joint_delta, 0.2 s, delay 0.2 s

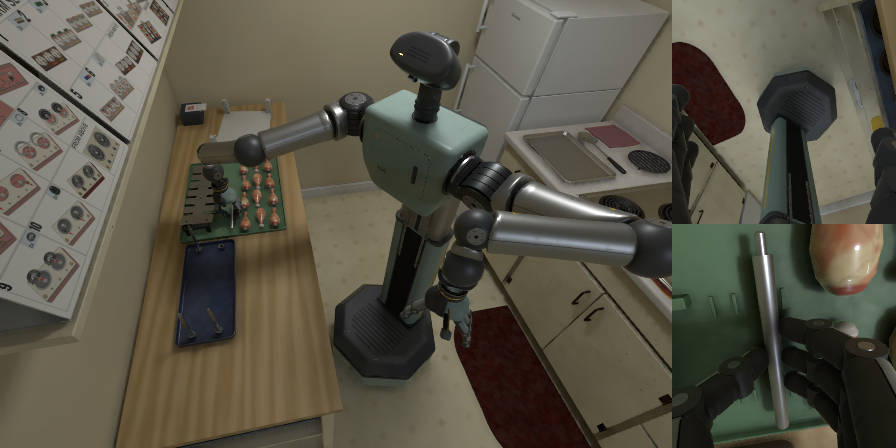R joints 83 16 118 71 66 8 33, 420 -587 34, -10 6 -99, -85 52 11, 8, tips 0 -20 143, 23 5 146, 0 5 146, -23 5 145. L joints 156 67 -140 138 -84 24 -90, 354 339 332, 0 0 -100, 48 -88 -1, 126, tips 0 76 145, 23 -74 147, 0 -74 147, -23 -74 147. Torso joints 869. Base. Camera 800 462 1106, -46 -49 -74, -74 67 1

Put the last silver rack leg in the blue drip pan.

R544484461547534516480492t500506498i500495498m500497499r500497499 L499499500500501500501500 B500500500
